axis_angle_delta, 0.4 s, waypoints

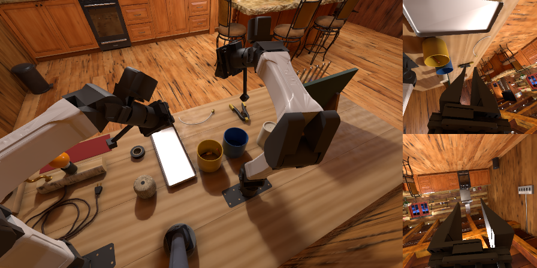R 419 -350 302, 88 23 -42, -27 96 -4, 45. L 307 -47 231, 38 -51 -77, 90 3 43, 17. Camera -90 -32 641, 58 -27 -77, -41 -91 0

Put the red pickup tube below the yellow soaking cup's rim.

right position: 0.0 0.0 0.0; rotation: -0.26 -0.76 0.59 0.1
left position: -0.2 0.1 -0.1; rotation: 0.22 0.95 -0.21 0.7
